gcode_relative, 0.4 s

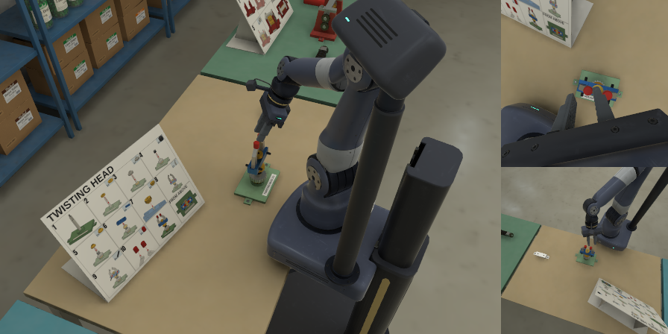R 314 -59 247, 28 25 -92, 65 -76 -1, 29. Base. Camera -175 802 1152, 35 -59 -73, -85 -52 0

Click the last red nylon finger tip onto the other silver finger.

G91 G1 X13.1 Y51.5 Z26.9 A0.0 B0.0 C0.0 S29.5
